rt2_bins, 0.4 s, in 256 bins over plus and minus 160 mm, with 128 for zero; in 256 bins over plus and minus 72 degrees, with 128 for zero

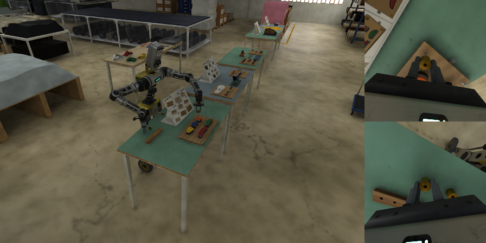R 213 -429 34, -1 0 -100, -63 77 0, 27. L 548 99 83, 0 1 -100, 88 48 0, 26. Base. Camera 1368 -1855 1313, -39 74 -54, 88 47 1

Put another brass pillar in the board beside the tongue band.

0 185 146 153 128 127 181 221 128 128 128 128 128 128 220 128 128 128
